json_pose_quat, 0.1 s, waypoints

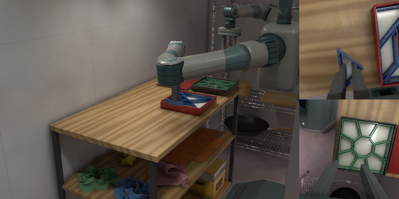R 419 -320 228, 0 0 -100, 100 -1 0, 52. L 467 274 98, 0 1 -100, -1 -100 -1, 13. Base. Camera -256 1650 637, 51 -80 -33, -85 -53 -1
{"right": {"position": [0.419, -0.320, 0.228], "rotation": [0.002, -0.710, -0.704, 0.001], "gripper": 0.052}, "left": {"position": [0.467, 0.274, 0.098], "rotation": [0.003, -1.000, 0.003, 0.000], "gripper": 0.013}, "base": [0.000, 0.000, 0.000]}

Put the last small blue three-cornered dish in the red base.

{"right": {"rotation": [0.003, -0.707, -0.707, -0.001]}, "left": {"position": [0.483, 0.161, 0.094], "rotation": [0.000, -1.000, 0.003, 0.002], "gripper": 0.020}, "base": [0.000, 0.000, 0.001]}
